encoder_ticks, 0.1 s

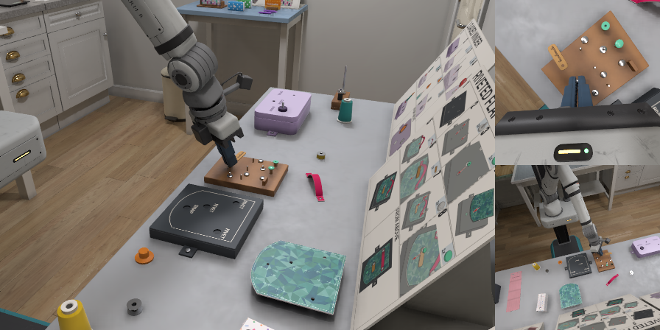R joints -22 38 109 37 18 113, 577 252 37, 20 29 -94, 81 -58 0, 3. Torso joints 537. Camera 845 -495 472, -25 83 -49, 95 30 2
1800,2482,3293,2470,2258,3339,3,537

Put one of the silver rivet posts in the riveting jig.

1822,2465,3288,2442,2283,3348,0,537
